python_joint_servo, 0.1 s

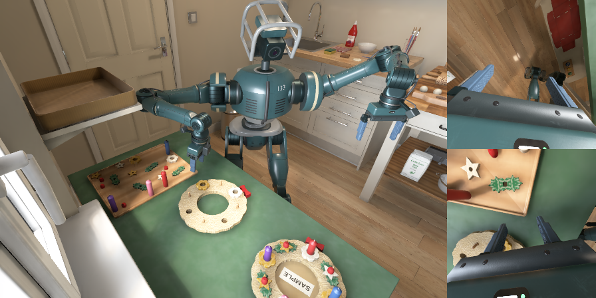R joints 100 70 -99 128 -88 97 -8, 338 -300 61, -7 -14 -99, -91 41 0, 62. L joints -22 126 34 100 124 -91 28, 408 349 236, 0 0 -100, 0 -100 0, 110. Torso joints 261. Base. Camera 1138 -190 705, -82 0 -58, 0 100 -1
right.servo_j([1.752, 1.219, -1.737, 2.232, -1.541, 1.693, -0.147])
right.gripper.move(0.062)
left.servo_j([-0.378, 2.191, 0.598, 1.750, 2.158, -1.593, 0.488])
left.gripper.move(0.110)
torso.move(0.261)
base.move(0.000, 0.000, 0.000)

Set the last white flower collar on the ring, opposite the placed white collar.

right.servo_j([1.752, 1.475, -1.718, 2.313, -1.548, 1.681, -0.203])
left.servo_j([-0.377, 2.191, 0.598, 1.751, 2.157, -1.593, 0.488])
